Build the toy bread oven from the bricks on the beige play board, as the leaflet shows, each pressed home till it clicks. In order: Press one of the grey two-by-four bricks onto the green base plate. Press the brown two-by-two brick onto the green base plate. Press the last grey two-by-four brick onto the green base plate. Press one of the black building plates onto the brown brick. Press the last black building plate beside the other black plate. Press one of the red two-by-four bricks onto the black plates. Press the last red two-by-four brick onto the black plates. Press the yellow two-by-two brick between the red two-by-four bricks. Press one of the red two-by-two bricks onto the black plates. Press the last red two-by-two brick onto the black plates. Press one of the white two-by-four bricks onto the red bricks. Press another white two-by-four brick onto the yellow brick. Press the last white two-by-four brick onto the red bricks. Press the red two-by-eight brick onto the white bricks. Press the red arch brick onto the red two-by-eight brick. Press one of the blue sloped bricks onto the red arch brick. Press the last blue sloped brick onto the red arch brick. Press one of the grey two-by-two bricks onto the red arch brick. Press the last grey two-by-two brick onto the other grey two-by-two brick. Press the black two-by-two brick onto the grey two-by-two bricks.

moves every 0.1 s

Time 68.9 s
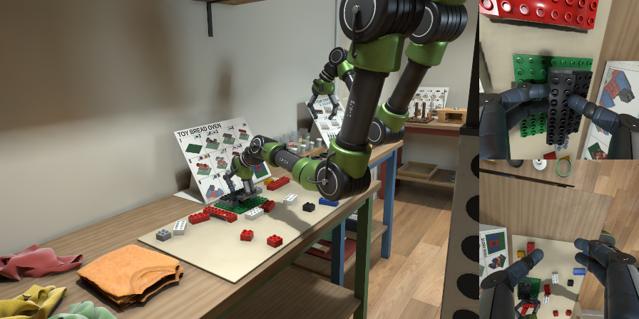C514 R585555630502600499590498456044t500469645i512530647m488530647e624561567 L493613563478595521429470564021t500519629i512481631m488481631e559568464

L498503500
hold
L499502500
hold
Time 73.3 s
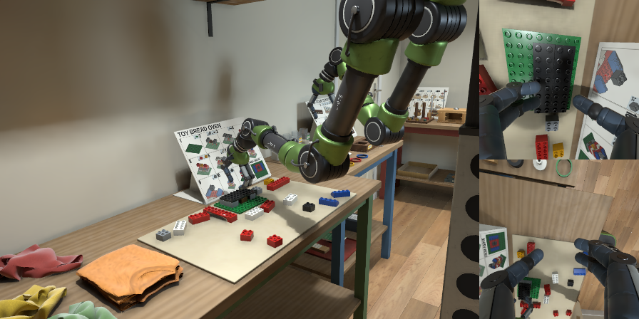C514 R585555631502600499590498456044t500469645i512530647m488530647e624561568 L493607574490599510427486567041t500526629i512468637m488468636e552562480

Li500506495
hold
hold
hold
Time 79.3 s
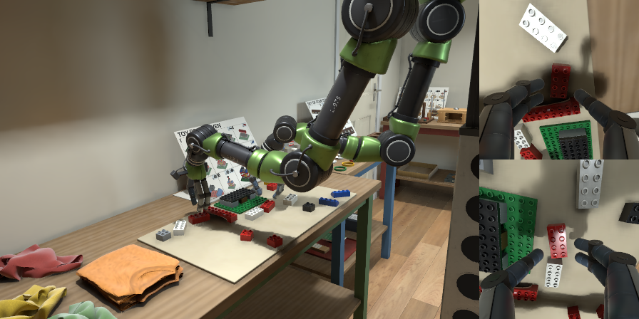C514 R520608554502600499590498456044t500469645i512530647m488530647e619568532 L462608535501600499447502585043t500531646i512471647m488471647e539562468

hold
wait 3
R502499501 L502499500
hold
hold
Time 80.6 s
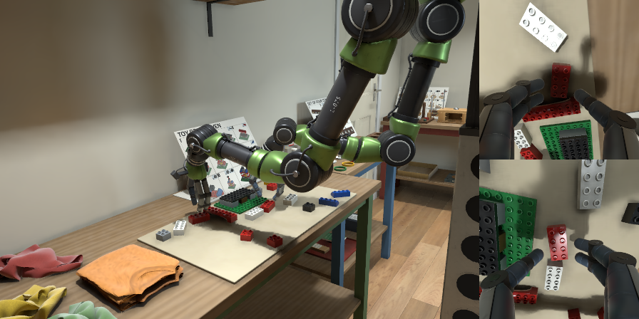C514 R520611554502600499590498456044t500469645i512530647m488530647e620568532 L462608535501600499447502585043t500531646i512471647m488471647e539562468

R501525499
R501517500
R501508500
hold
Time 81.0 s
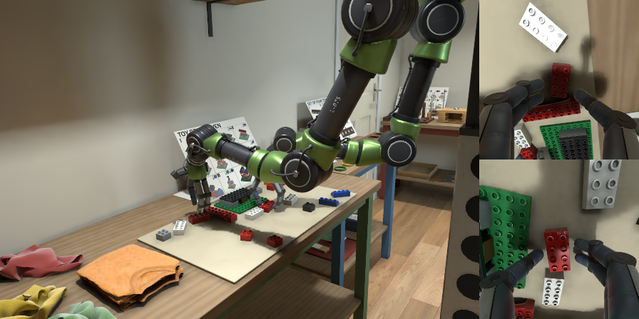C514 R520618554502600499590498456044t500469645i512530647m488530647e620568532 L462608535501600499447502585043t500531646i512471647m488471647e539562468

hold
hold
Rt500504500i500495500m500494500
hold
Rt500504500i500495500m500494500
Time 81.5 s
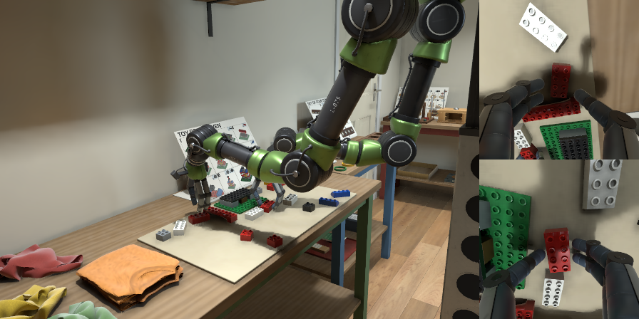C514 R520618554502600499590498456036t500472645i512526647m488525647e620568532 L462608535501600499447502585043t500531646i512471647m488471647e539562468

Rt500504500i500495500m500494500
Rt500504500i500495500m500494500
Rt500504501i500495500m500494500
Rt500499500i500495500m500499499
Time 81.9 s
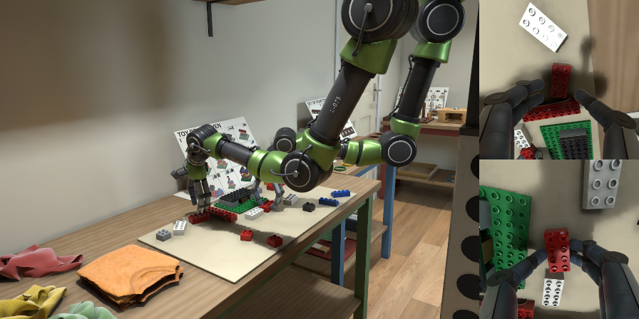C514 R520618554502600499590498456029t500475646i512522647m488521647e620568532 L462608535501600499447502585043t500531646i512471647m488471647e539562468

Rt500502499i500498499m500497499
Rt500509497i500494498m500492497
Rt500516495i500491497m500488497
R501495500t500517494i500489496m500487496
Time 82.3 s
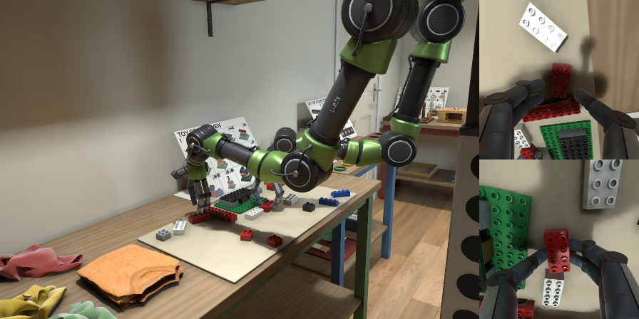C514 R520618554502600499590498456027t500477645i512520646m488520647e620568532 L462608535501600499447502585043t500531646i512471647m488471647e539562468

R500486501i500488496m500487496
R493474508500502500500t500515495m500486495 L501499500
R482462520500506499500
R469460534499511499500
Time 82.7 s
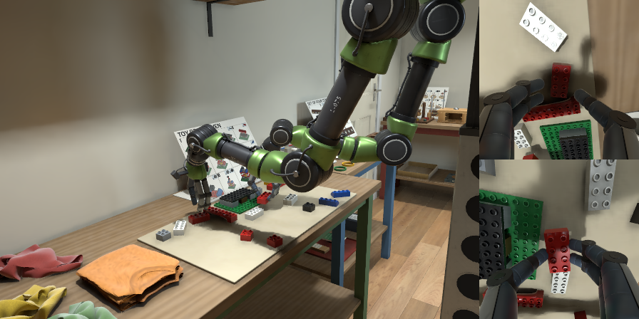C514 R517609557502600499588498453026t500477644i512520646m488520647e617567533 L462608535501600499447502585043t500531646i512471647m488471647e539562468

R458465545499514498500
R453479551499516498500
R451493554499517498500
R459505546500515499500
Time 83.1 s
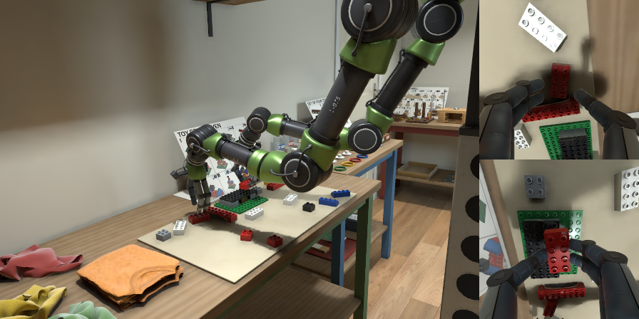C514 R504603572504600497580495440026t500477644i512520646m488520647e598559541 L462608535501600499447502585043t500531646i512471647m488471647e539562468

R473513532500510500500
R487514516
R496510506
hold
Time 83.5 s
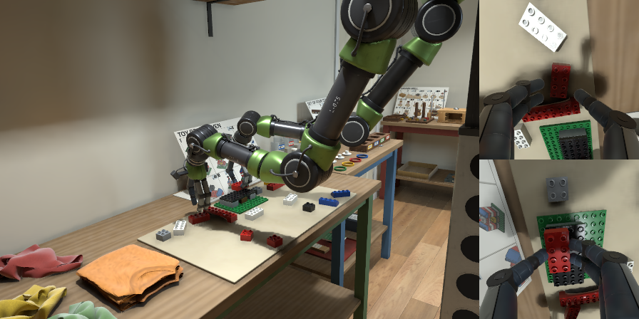C514 R497608581504600496574494433026t500477644i512520646m488520647e590554545 L462608535501600499447502585043t500531646i512471647m488471647e539562468

hold
hold
hold
hold
R502501500501500500500
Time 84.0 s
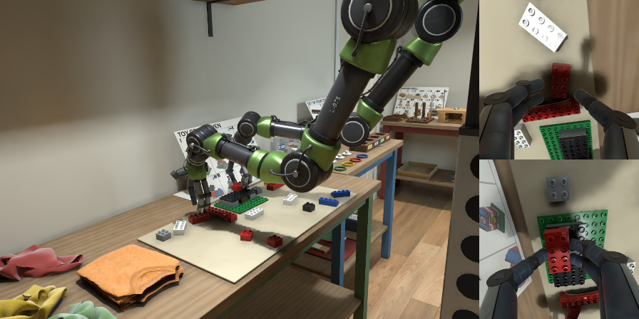C514 R497608581504600496574495433026t500477644i512520646m488520647e590554545 L462608535501600499447502585043t500531646i512471647m488471647e539562468

R502502499
R502503499
hold
R501502500
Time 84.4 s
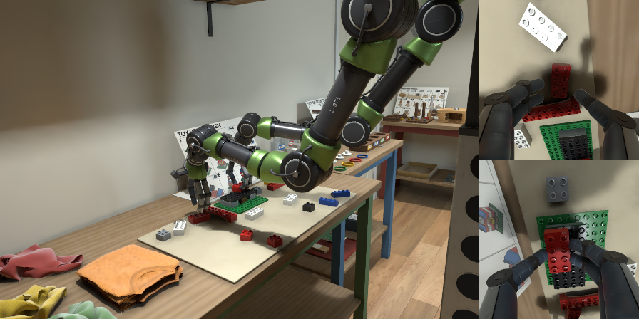C514 R497609581504600497574495433026t500477644i512520646m488520647e590554545 L462608535501600499447502585043t500531646i512471647m488471647e539562468

R501502500
R501502500
R501502500
hold
hold
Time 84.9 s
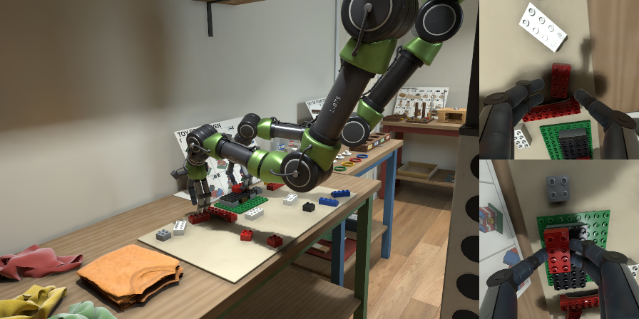C514 R497609581504600497574495433026t500477644i512520646m488520647e590554545 L462608535501600499447502585043t500531646i512471647m488471647e539562468

hold
Rt500507498i500494498m500493498
Rt500499500i500499500m500499500
R502500500t500498500i500501500m500501500
R502499500t500497500i500503500m500503500
R501492500t500497500i500504500m500504500
R501485500t500493500i500508500m500509500
R498481502501500501500i500507500
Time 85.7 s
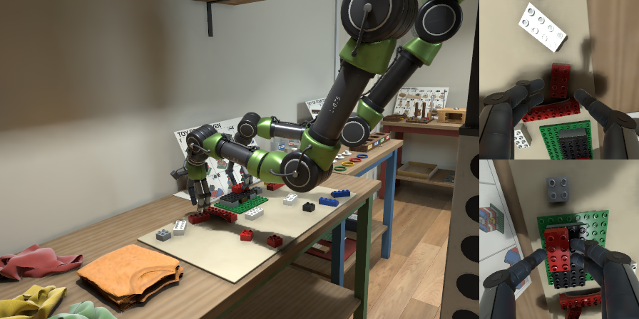C514 R497608581504600497574495433036t500472645i512525647m488525647e590554545 L462608535501600499447502585043t500531646i512471647m488471647e539562468

R494483505t500497501
R488489511502500503500
R484497515502500503500
R487504512502501503500
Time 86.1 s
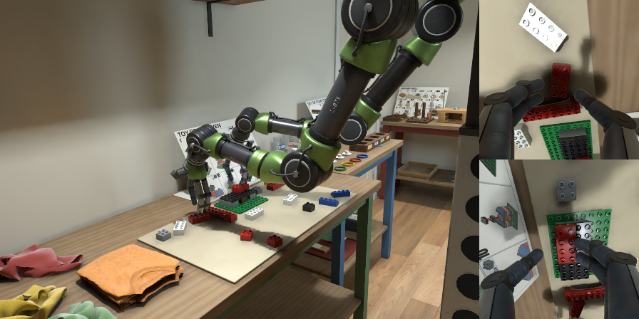C514 R493604584502600499574498433044t500469646i512530647m488531647e588552546 L462608535501600499447502585043t500531646i512471647m488471647e539562468

R493509507
R498514502
R501518500
R502522500m500497500
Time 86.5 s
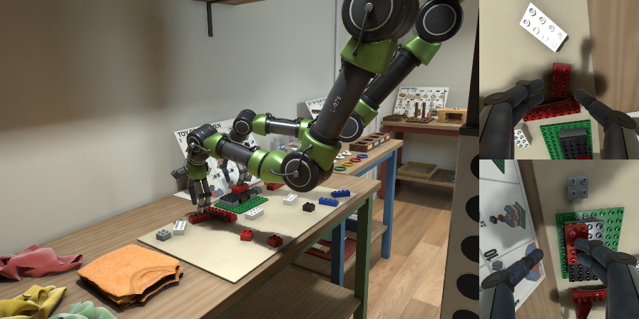C514 R491606586500600500574500432043t500469646i512529646m488530646e586551547 L462608535501600499447501585043t500531646i512471647m488471647e539562468

R502522500m500500501
R503520499i500502501
hold
Ri500502502
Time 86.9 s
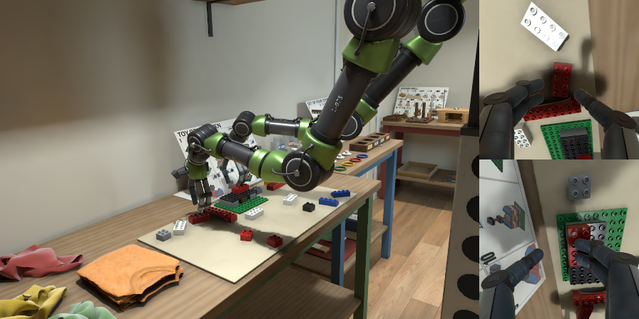C514 R491607586501600499574499433043t500469646i512529645m488529645e585549548 L463608535501600499447501585043t500531646i512471647m488471647e539562468

Ri500502503m500501503
Ri500502503m500501503
Rm500501503
R504512498i500502503m500501503 L499507500
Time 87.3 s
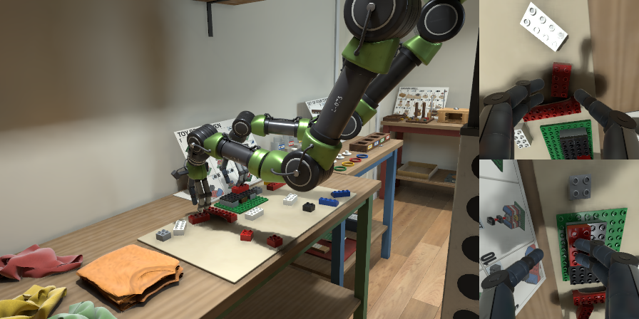C514 R491607586502600499574498433044t500469646i512530645m488530645e584549548 L463608535501600499447501585043t500531646i512471647m488471647e539562468

R504501498 L499518500
R504492498502500502500i500503504m500502504 L499526499
R503487498i500504503m500503503 L499527499
R503485498 L501520499
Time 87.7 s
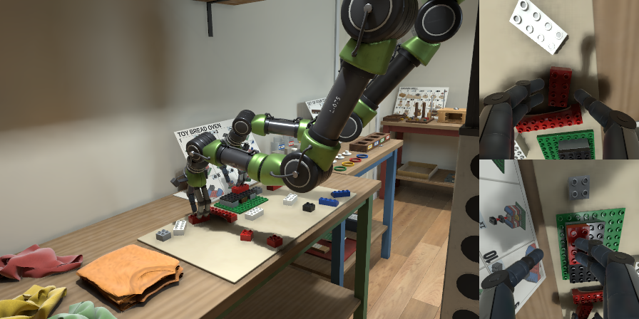C514 R491606586501600499574499433045t500469646i512532649m488531649e586551547 L462616535501600498447502585043t500531646i512471647m488471647e539562468

Ri500501499m500500499
Ri500499498m500499498
Ri500498498m500499498
hold
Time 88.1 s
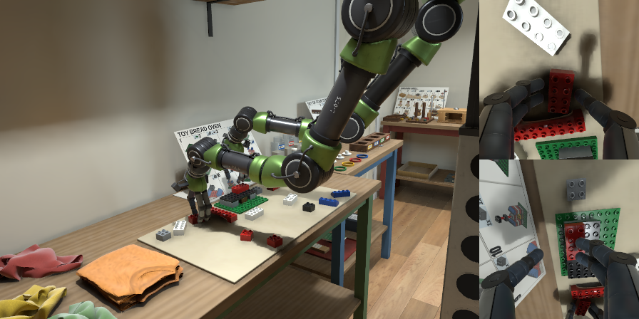C514 R492603586500600500574500433045t500469646i512532648m488531648e587551547 L462618535501600499447502585043t500531646i512471647m488471647e539562468

hold
hold
hold
Lt500495500i500507500m500506500
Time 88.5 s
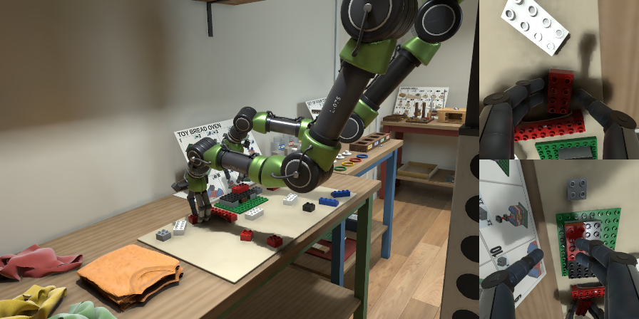C514 R491603586500600500574500433044t500469646i512531647m488531647e587551547 L462618535501600499447502585042t500530646i512471647m488471647e539562468

hold
Lt500495500i500507499m500506500
Lt500495500i500507499m500506500
Lt500495500i500506500m500506500
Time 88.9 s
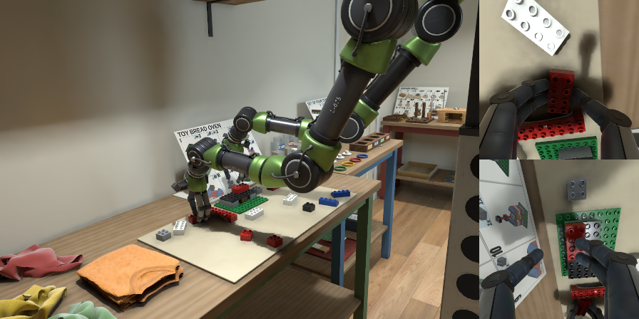C514 R491603586500600500574500433044t500469646i512530647m488531647e587551547 L462618535501600499447502585030t500525646i512478647m488477647e539562468

Lt500499500i500501500m500506500
Lt500496499i500503499m500503499
Lt500490496i500508497m500507497
Lt500483494i500512496m500511496
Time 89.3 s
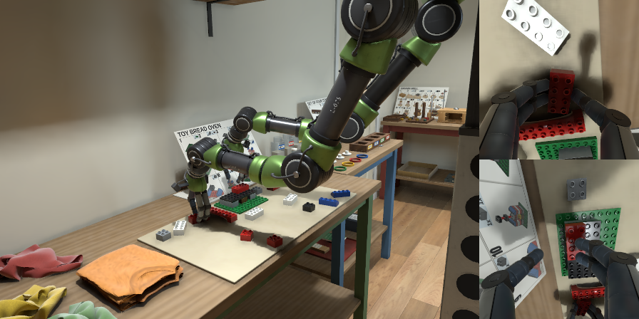C514 R491603586500600500574500433044t500469646i512531647m488531647e587551547 L462618535501600499447502585027t500524645i512479647m488479647e539562468

Lt500483494i500513496m500512496
R504498503500504500500 L501495500501502501500i500513495m500513495
R510495508500510500500 L502487500502505504500
R519494518500521500500 L504480502505514509500m500513496
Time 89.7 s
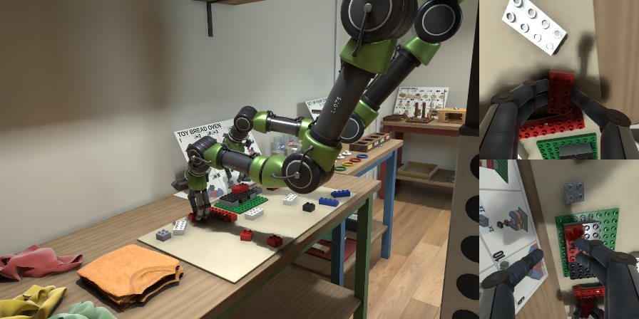C514 R492603587500600500571500430044t500469646i512530647m488531647e587551547 L462617535500600500449500586026t500523645i512480646m488480646e540562467

R530494529500534500500 L507477504507527515500
R539497538499545500500 L508477506507540519500
R544499543499550500500 L509480508505547521500
R544502544500552500500 L508483510502551521500
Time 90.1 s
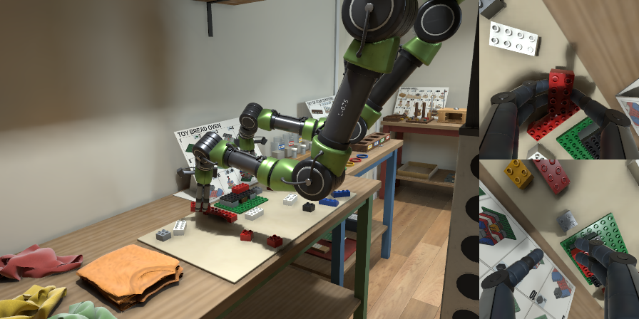C514 R506602599500600499527499404044t500469646i512530647m488531647e590553549 L464609537481597512494486599026t500523645i512480646m488479647e545565462

R544504545500553500500 L508486510499552522500
R544506545500554500500 L508488511496552523500
R545509545500553499500 L509490510493551523500
R540512540500547499500 L509491511490551523500
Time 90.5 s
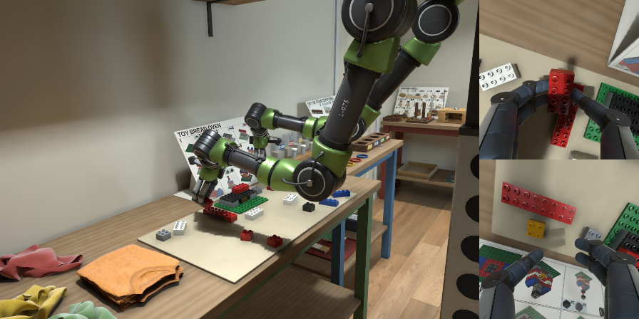C514 R520604613498600499467498406044t500469646i512530647m488531647e592552555 L466605541467591524553497585026t500523645i512480646m488479647e546565462

R532514531500536499500 L509491511488550523500
R521512520500524499500 L509492511485550522500
R511507510 L508492510484549522500
R505503503 L509493510482549522500
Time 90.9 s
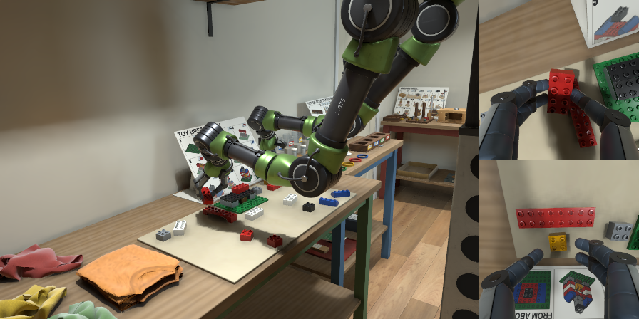C514 R527608620499600499443498418044t500469646i512530647m488531647e591550560 L469603544458585532587527542026t500523645i512480646m488479647e544564465

L508494510482548522500
L509494511481548522500
L509495511481548521500
L509495511481549521500
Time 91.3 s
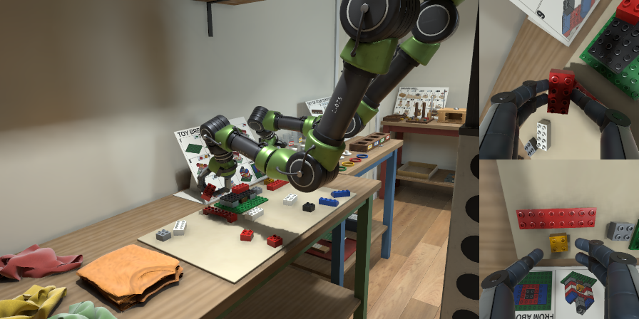C514 R527608620499600499442499418044t500469646i512530647m488531647e591550560 L471601548456581539583553484026t500523645i512480646m488479647e543563470

L508495511481549521500
L508496510481549520500
L508496510481549520500
L508496511480549519500
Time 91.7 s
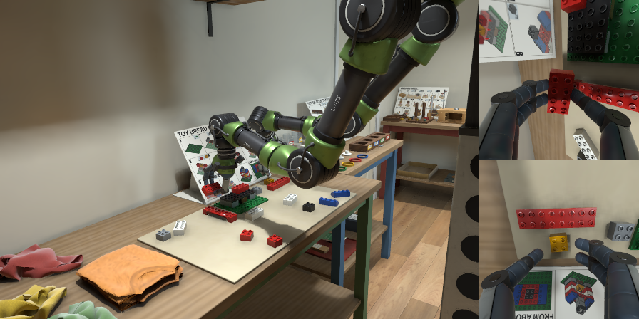C514 R527608620499600499442499418044t500469646i512530647m488531647e591550560 L474600552461579547545561434026t500523645i512480646m488479647e544562473

L508496511480549519500
L508497511479549519500
L509497511478549519500
L508497511478548519500
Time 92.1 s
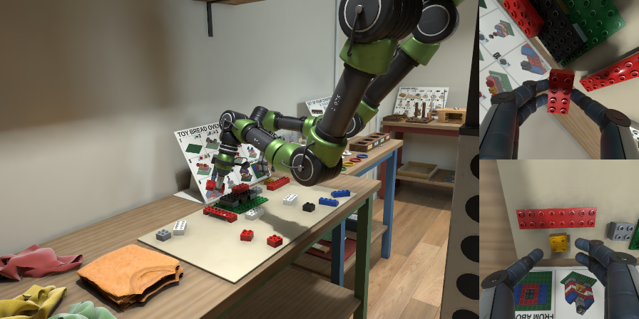C514 R527608620499600499442499418044t500469646i512530647m488531647e591550560 L477599556470582548487546412026t500523645i512480646m488479647e546562476

L508498511478548519500
L508498510478548519500
L508499510478549519500
L508499510478549518500
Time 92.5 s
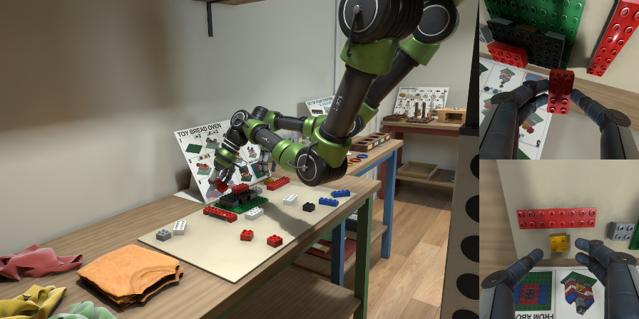C514 R527608620499600499442498418044t500469646i512530647m488531647e591550560 L479599559476587542433517428026t500523645i512480646m488479647e549562477

L508499510477549516500
L507499510477549514500
L507500511477550511500
L506501511478551508500
